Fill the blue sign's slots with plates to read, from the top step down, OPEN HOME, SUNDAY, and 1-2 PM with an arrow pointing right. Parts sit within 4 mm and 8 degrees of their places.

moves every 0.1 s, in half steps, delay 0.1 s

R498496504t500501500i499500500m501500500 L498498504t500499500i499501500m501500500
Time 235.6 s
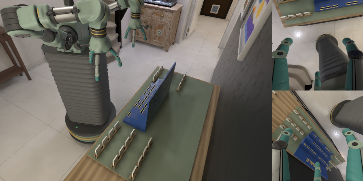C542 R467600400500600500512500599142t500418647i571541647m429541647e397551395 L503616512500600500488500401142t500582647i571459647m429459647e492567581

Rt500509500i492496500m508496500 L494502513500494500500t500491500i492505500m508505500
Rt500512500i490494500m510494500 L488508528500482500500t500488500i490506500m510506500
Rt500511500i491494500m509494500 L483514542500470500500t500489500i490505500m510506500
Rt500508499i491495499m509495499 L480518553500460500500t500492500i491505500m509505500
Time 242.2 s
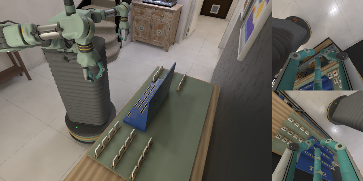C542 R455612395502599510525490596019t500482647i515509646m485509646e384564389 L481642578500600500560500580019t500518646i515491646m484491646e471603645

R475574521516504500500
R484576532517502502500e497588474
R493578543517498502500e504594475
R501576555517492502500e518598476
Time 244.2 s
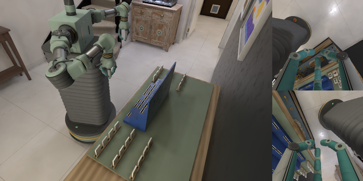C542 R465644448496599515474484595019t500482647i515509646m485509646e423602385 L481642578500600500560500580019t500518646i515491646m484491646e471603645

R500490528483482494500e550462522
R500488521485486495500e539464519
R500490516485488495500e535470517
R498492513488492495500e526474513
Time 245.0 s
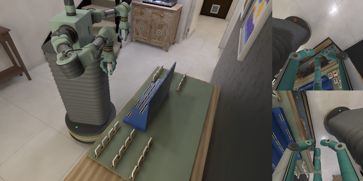C542 R465642453500600501461499592019t500482647i515509646m485509646e435592390 L481642578500600500560500580019t500518646i515491646m484491646e471603645

hold
hold
hold
R497498499
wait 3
B501499499
B507496492
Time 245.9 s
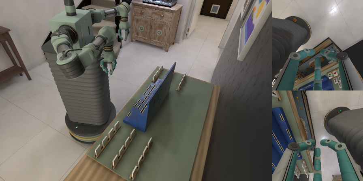C542 R465642453500600501461499592019t500482647i515509646m485509646e435592390 L481642578500600500560500580019t500518646i515491646m484491646e471603645

R499498498 B517491481
B528485469
B537480458
B544475450
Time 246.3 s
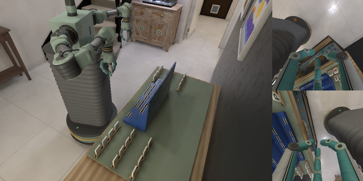C542 R466642446500600500466500594019t500482647i515509646m485509646e434592384 L488642571501600499564500577019t500518646i515491646m484491646e482603637

R501502494500500500500 B548472445
B550470443
B549471443
B546473446
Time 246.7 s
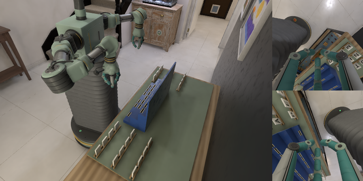C542 R472643420500600500481500598019t500482647i515509646m485509646e429592365 L513643540500600500575500566019t500518646i515491646m484491646e516603607

B541476452
B534481461
B525487472
B514493484
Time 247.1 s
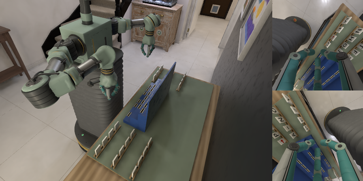C542 R472643397500600501495499600019t500482647i515509646m485509646e422592349 L529642510500600500584500554019t500518646i515491646m484491646e541603577

hold
hold
hold
hold
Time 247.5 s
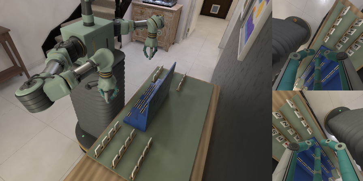C542 R471642393500600500497500600019t500482647i515509646m485509646e420592346 L531642504500600500585500552019t500518646i515491646m484491646e546603570

hold
hold
hold
hold
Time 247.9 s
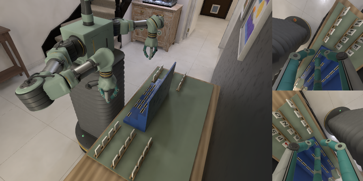C542 R471643393500600500497500600019t500482647i515509646m485509646e420592346 L532642504500600500585500552019t500518646i515491646m484491646e546603570

hold
hold
hold
hold
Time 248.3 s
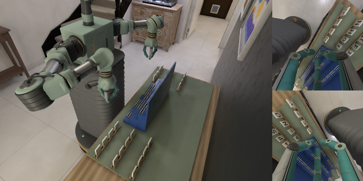C542 R471642393500600500497500600019t500482647i515509646m485509646e420592346 L531642504500600500585500552019t500518646i515491646m484491646e546603570

E507504
E529518
E557536
E580550
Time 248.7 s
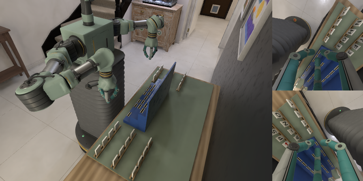C542 R471642393500600500497500600019t500482647i515509646m485509646e420592346 L531642504500600500585500552019t500518646i515491646m484491646e546603570

E582551
E562538
hold
hold
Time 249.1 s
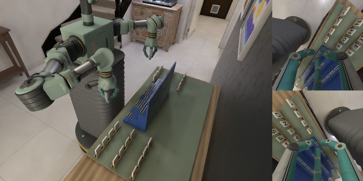C542 R471642393500600500497500600019t500482647i515509646m485509646e420592346 L531642504500600500585500552019t500518646i515491646m484491646e546603570

hold
hold
hold
hold
R510506490 L510508501
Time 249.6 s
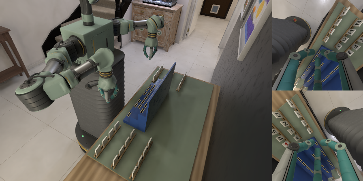C542 R471642393500600500497500600019t500482647i515509646m485509646e420592346 L531642504500600500585500552019t500518646i515491646m484491646e546603570

R523514476 L525518500
R546530455 L550536500499500498500
R566542437499500498500 L572550498
R579550423498500496500 L588564498498500496500
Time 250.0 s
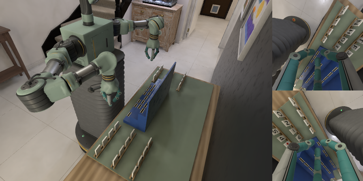C542 R476645389500600500497500600019t500482647i515509646m485509646e421593346 L536646504500600500585500552019t500518646i515491646m484491646e546604571

R586556415 L599570498
R590558410 L602574499497500495500
R592558409495500496500 L605574500
R592558409 L605574500499500494500
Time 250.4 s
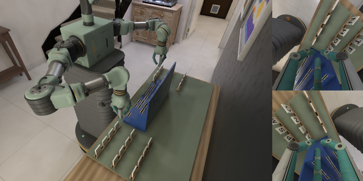C542 R490655375501600500497500600019t500482647i515509646m485509646e425597346 L552657503501600499585500552019t500518646i515491646m484491646e544609573

R590558410495500496500 L602572499499500494500
R590558410497500495500 L592568498
R590558410 L579562498
R586556415 L559552500498500496500
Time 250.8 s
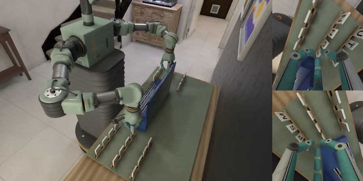C542 R505664360503600499497501600019t500482647i515509646m485509646e433602347 L569669503503600498585498552019t500518646i515491646m484491646e545614572

R577554424498500496500 L538542500
R561548440 L521532500
R544542456 L510520501
R529532473 L503512501
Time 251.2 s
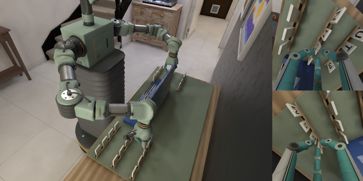C542 R518674348504600498497502600019t500482647i515509646m485509646e444607351 L576677503504600498585498552019t500518646i515491646m484491646e545618570

R515522485 L500506500
R506514494
hold
R498504501
